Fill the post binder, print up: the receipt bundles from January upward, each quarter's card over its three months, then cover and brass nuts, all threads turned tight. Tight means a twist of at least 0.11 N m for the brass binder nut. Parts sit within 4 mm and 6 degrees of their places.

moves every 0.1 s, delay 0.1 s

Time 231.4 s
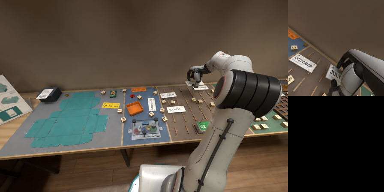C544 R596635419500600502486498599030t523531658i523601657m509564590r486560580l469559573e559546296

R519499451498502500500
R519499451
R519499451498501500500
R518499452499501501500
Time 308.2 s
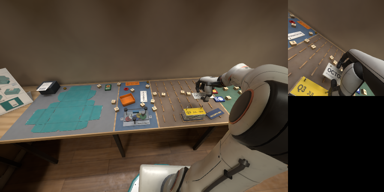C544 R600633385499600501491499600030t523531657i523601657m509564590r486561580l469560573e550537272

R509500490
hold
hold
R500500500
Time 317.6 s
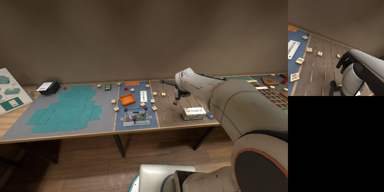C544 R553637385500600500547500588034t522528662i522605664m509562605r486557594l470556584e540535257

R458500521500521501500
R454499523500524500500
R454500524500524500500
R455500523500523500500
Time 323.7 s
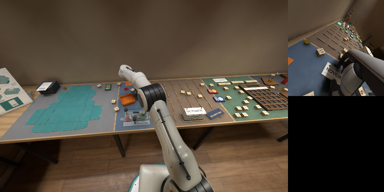C544 R499671427500600500600500503029t523532658i524601658m509563596r486558586l470557577e508580330

R501492499
R501489499t500508498i500493498m500501496r500501497l500501497
R501483499
R501476499i501493497m500501497r499501497l500501498
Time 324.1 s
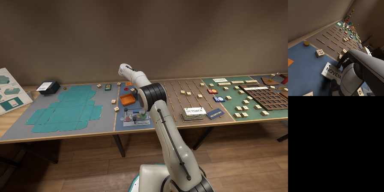C544 R499667427500600500600500503029t523532658i523601658m509563592r486559582l469558574e508579329

R501465499
R501456499r500502498
R501451499
R504451498499499500500
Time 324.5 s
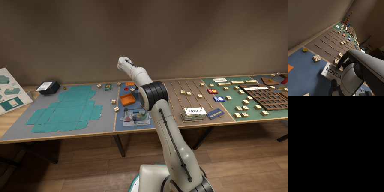C544 R499651427500600500600500504030t523532658i523601657m509564589r486561580l469559573e509575327

R515461493500494500500
R528475487500488499500
R535486483500485500500
R539492482500484500500
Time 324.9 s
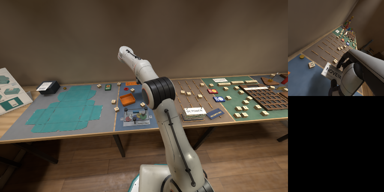C544 R507636424500600500599500516030t523532658i523601657m509564589r486561580l469559573e517560316

R540497481500483500500
R543498479500481500500
R546498477500481500500
R548498477500480500500
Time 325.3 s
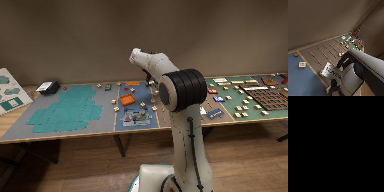C544 R525635416500600499590501543030t523532658i523601657m509564589r486561580l469559573e529545298

R548498478501480499500
R549497477501479499500
R548497477501480500500
R548497478500480500500
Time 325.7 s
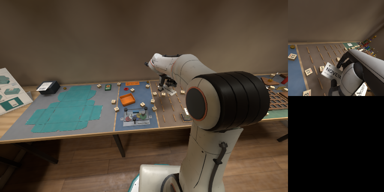C544 R546635407500600500572500570030t523532658i523601657m509564589r486561580l469559573e538538280

R546498479500480499500
R542498481501482500500t501508497i501493499
R538498482501485500500
R535497484500486499500
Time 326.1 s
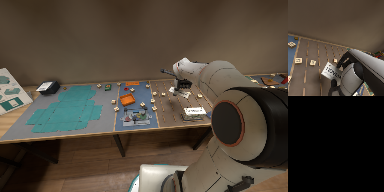C544 R565634398499600500548501588030t523532657i523602657m509564589r486561580l469559573e541536268

R532497485500487499500
R531499486500487500500
R530499486500487500500
R529498487500488499500
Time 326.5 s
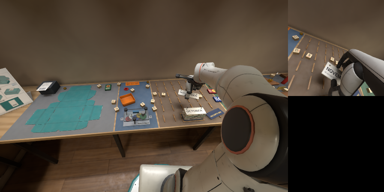C544 R579634392500600500529500596029t523532657i523602658m509564589r486561580l469559573e542536266

R529498487500488499500
R530498486500487500500
R533499485500486500500
R534499484500485500500
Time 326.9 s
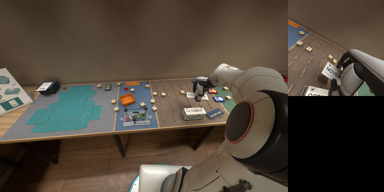C544 R593633386500600500510500599029t523532657i523602658m509564589r486561580l469559573e545536268

R529499487500487500500
R521499490499491500500
R510500495499495500500
R503499498
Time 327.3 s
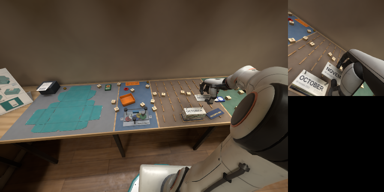C544 R604633381500600500493500600029t523532657i523602658m509564589r486561580l469559573e550537272

R500499499
hold
hold
hold
hold
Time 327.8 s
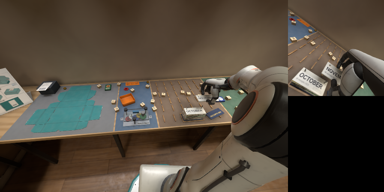C544 R604633381500600500492500600029t523532657i523602658m509564589r486561580l469559573e550537272

hold
hold
R498500500
hold
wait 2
